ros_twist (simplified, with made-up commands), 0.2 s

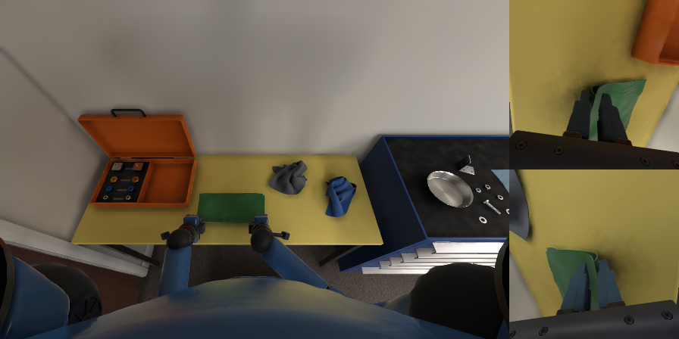R 394 -24 26, 57 0 -82, -82 0 -57, 16. L 394 233 26, 57 0 -82, 82 0 57, 16. Base. Head 0 57. Camera 99 0 887, 54 0 -84, 0 -100 0

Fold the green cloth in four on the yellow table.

right_twist: {linear: {x: 0.000, y: 0.000, z: 0.000}, angular: {x: 0.00, y: 0.00, z: 0.00}}
right_gripper: {position: 0.016}
left_twist: {linear: {x: 0.000, y: 0.000, z: 0.000}, angular: {x: 0.00, y: 0.00, z: 0.00}}
left_gripper: {position: 0.016}
cmd_vel: {linear: {x: 0.000, y: 0.000}, angular: {z: 0.00}}
head: {pan: 0.00, tilt: 0.00}
